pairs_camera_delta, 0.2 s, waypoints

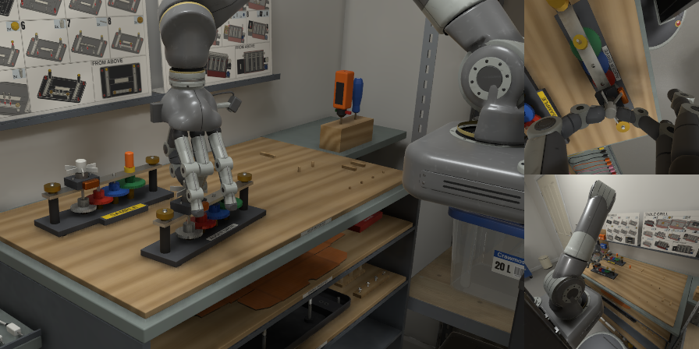R -128 19 1078, -2 95 31, 51 28 -81, 15, tips 0 -22 157, 30 101 173, 0 17 160, -30 101 174. Base. Camera 1375, 4 -95 -32

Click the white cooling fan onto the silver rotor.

position x=+0 y=+0 z=+0 grip=-15 thumb thumb_x=+0 thumb_y=+20 thumb_z=-12 index index_x=+0 index_y=+1 index_z=+0 middle middle_x=+0 middle_y=-31 middle_z=-21 ring ring_x=+0 ring_y=+1 ring_z=-1 | base forward=+0 left=+0 turn_left=+0.0
